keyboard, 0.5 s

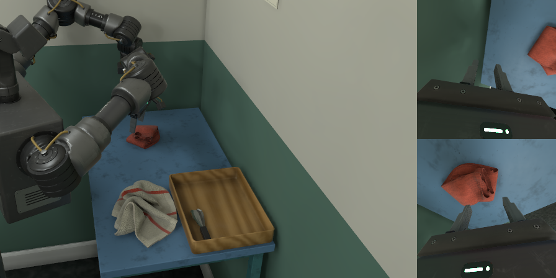R -215 883 1567, -17 97 15, -27 11 -96, 69. L -269 822 1758, -8 95 30, 17 31 -93, 36. Base. Camera 969, 3 51 86, 100 -6 0

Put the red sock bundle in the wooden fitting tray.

R> d11 f53 w1 e1 L> d1
